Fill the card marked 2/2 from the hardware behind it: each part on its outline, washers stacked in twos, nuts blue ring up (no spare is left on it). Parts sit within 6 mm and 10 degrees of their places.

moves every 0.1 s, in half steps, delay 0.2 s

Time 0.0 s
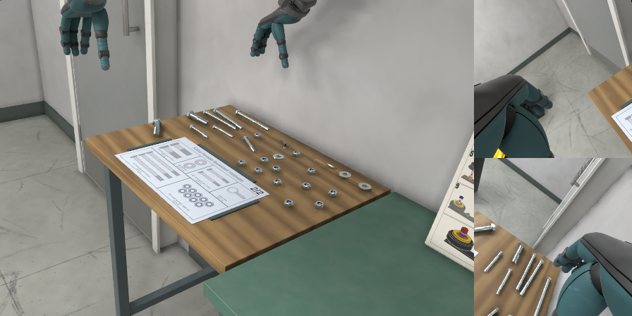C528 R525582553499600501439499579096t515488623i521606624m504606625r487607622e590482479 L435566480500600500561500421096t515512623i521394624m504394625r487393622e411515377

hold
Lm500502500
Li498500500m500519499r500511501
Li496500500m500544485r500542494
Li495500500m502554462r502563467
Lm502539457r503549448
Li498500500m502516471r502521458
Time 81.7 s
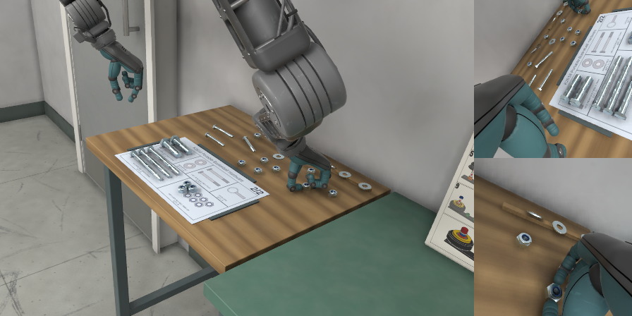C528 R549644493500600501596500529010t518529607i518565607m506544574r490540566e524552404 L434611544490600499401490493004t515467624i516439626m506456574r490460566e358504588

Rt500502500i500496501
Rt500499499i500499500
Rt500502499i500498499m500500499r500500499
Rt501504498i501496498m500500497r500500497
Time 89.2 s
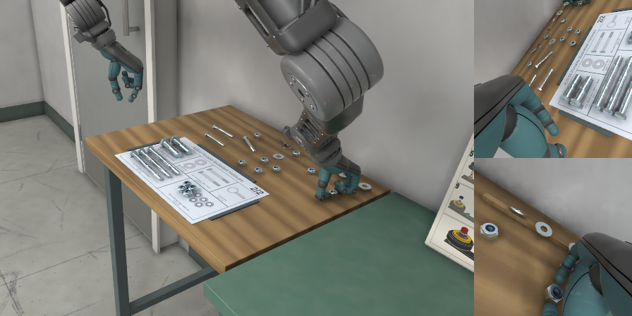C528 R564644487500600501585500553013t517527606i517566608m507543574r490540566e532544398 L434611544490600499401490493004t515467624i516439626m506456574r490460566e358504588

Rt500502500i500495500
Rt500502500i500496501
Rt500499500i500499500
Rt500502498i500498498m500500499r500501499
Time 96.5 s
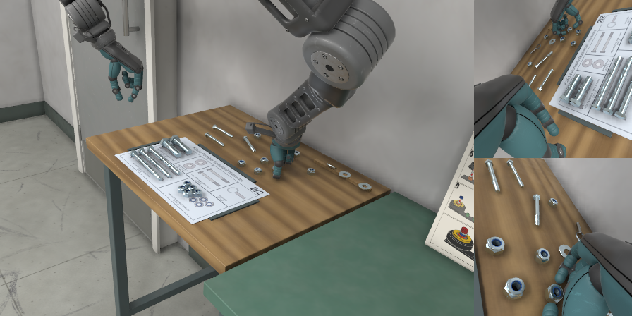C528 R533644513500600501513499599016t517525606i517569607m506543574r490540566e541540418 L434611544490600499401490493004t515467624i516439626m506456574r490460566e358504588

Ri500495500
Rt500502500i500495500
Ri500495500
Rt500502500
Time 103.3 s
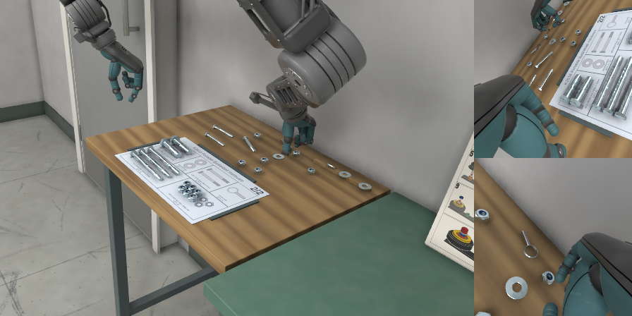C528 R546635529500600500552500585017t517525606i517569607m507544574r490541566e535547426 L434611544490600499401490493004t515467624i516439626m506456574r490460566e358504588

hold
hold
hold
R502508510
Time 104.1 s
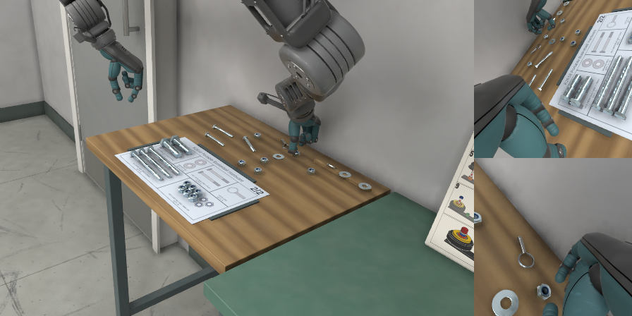C528 R548639534500600500551500586017t517525606i517569607m507544574r490541566e534547432 L434611544490600499401490493004t515467624i516439626m506456574r490460566e358504588

R500524504
R500512500
hold
Ri500500501
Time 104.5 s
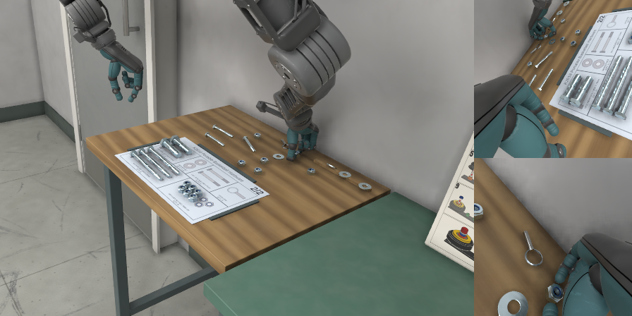C528 R548644535499600500551500586016t517525606i517569607m507544574r490541566e531549436 L434611544490600499401490493004t515467624i516439626m506456574r490460566e358504588

hold
Rt501505500i501496501
Ri501495500
Ri500495500
R500502500i500495500
R500502500t500501500i500495500
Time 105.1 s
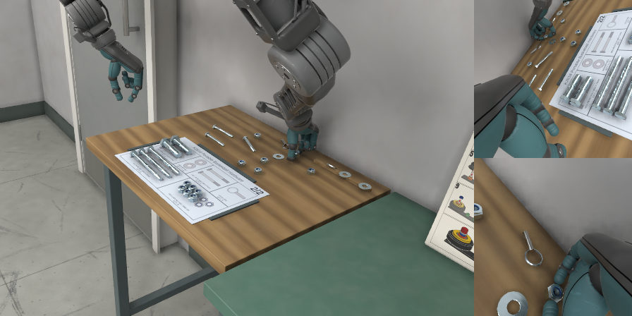C528 R548644535500600500551500586010t518529606i518565607m507544574r490541566e531549436 L434611544490600499401490493004t515467624i516439626m506456574r490460566e358504588

Rt500502500
Rt500499500i500499500
Rt500502499i500498499m500500499r500500499
Rt500504498i501496498m500500497r500500497
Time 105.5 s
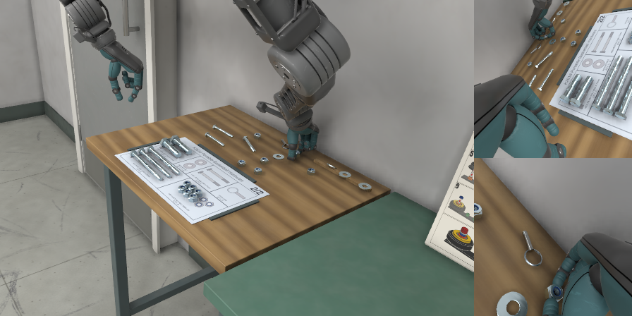C528 R548644536500600500551500586008t518529607i518561608m507544574r490541566e531549436 L434611544490600499401490493004t515467624i516439626m506456574r490460566e358504588

Rt500505498
R500500500t500506498i501494498m500500497r500500497
R500488500i501493498m500500497r500500497
R496472496m500500497
R480462478500498500500i501493497m500500497r500500497
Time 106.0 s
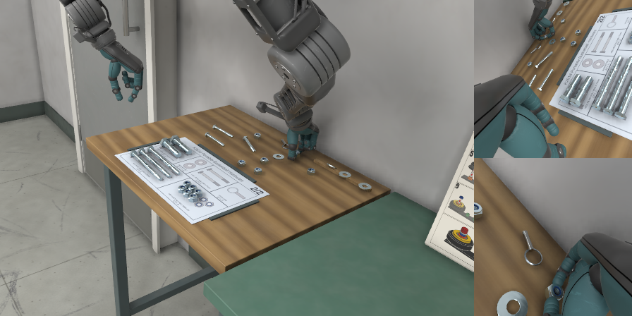C528 R548643535499600500551500586006t518531606i518561608m507544569r490541561e531549435 L434611544490600499401490493004t515467624i516439626m506456574r490460566e358504588

R459464459500496500500m500500497
R439480437500496500500m500500497r500501497e507498428
R427494425500494500500
R425498421500494500500t501505497m500501498r500501498
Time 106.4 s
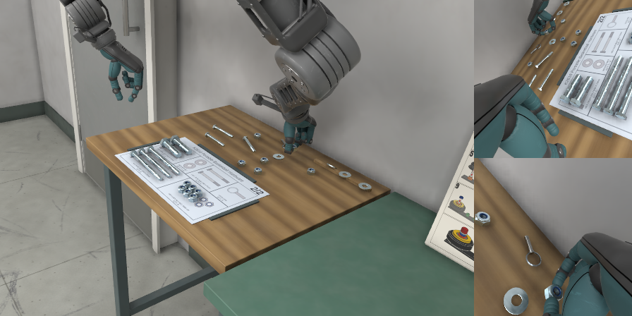C528 R540636527500600500550500587006t518531607i518561608m507544566r490541558e534548423 L434611544490600499401490493004t515467624i516439626m506456574r490460566e358504588

R425500421500494502500
R425500423500494502500
R425500423500494500500m500500499r500501499e483494434
R423502423500494500500e483492438
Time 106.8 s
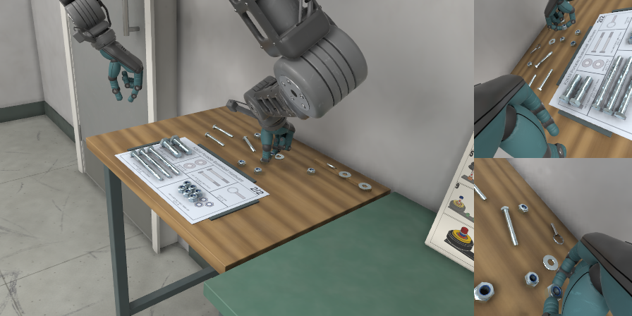C528 R526636512500600500546500589006t518531607i518561608m507545564r490542556e530549407 L434611544490600499401490493004t515467624i516439626m506456574r490460566e358504588

R425502421500494500500e479492440
R425500421500494500500e477490440
R425500423500494502500
R427500425500494502500
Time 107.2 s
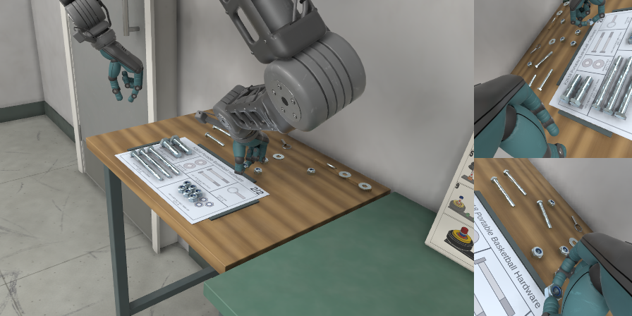C528 R509636495500600501542499591006t518531607i518561608m507545563r490543555e526547393 L434611544490600499401490493004t515467624i516439626m506456574r490460566e358504588

R431502429500496500500
R447508443500496500500
R465512463
R484508484500498500500
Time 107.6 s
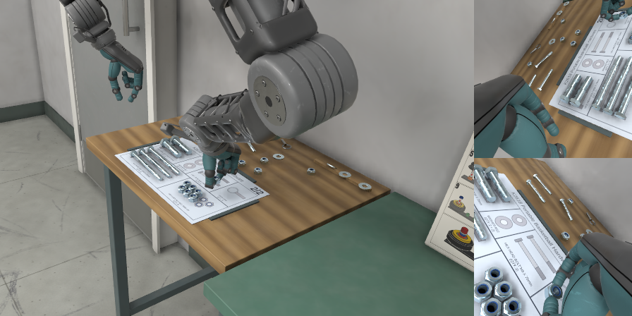C528 R494636479500600501539499592006t518531607i518561608m507545563r490543555e520545383 L434611544490600499401490493004t515467624i516439626m506456574r490460566e358504588

R494504496
hold
hold
R502512500e504504508
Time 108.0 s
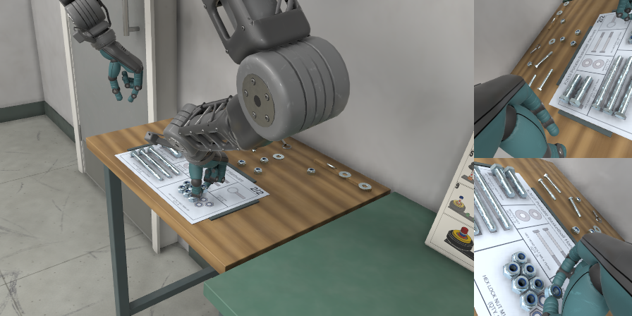C528 R490638476500600501537499593006t518531607i518561608m507545563r490543555e518545382 L434611544490600499401490493004t515467624i516439626m506456574r490460566e358504588

R502522500
R502524502
R500522500
hold
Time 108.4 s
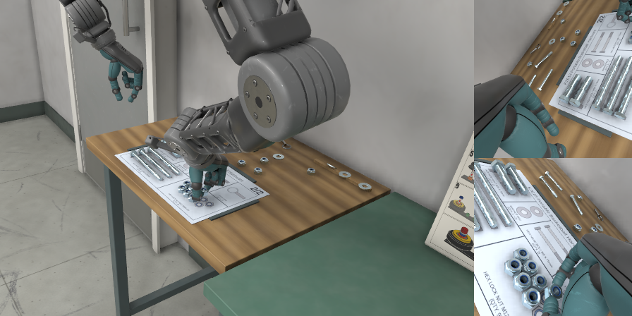C528 R491642476499600501537499593006t518531607i518561608m507545563r490543555e518546383 L434611544490600499401490493004t515467624i516439626m506456574r490460566e358504588

R500504500
hold
hold
Rt499504498i501495497
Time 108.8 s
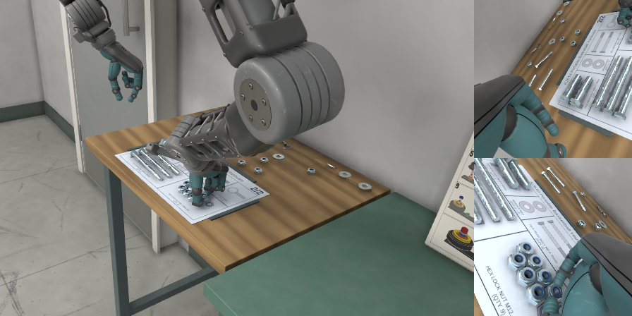C528 R491643476500600501537499593006t518531607i518561608m507545563r490543555e518547384 L434611544490600499401490493004t515467624i516439626m506456574r490460566e358504588

R500498500t500501499i501498499
R500496500t500499500i500501500
R500494500t500496500i499503500
R502482500t500494500i499505500
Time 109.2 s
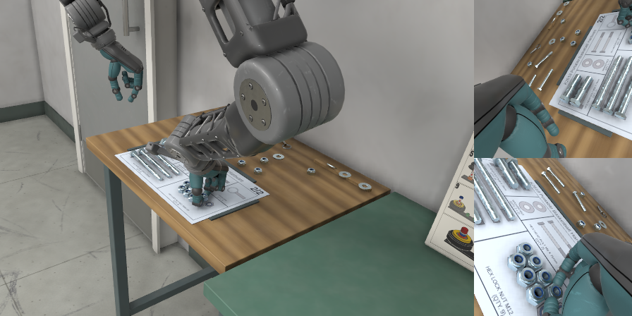C528 R491643476499600501537499593007t518531606i518562608m507545563r490543555e518546383 L434611544490600499401490493004t515467624i516439626m506456574r490460566e358504588

R508470504500502500500t499493501i499507499m500499505r500498505
R534468515500508498500t499497500m500498507r500497506
R561476531500514498500i500502500m500499507r500498506
R581486541502518500500m500500506r500500505e524496522
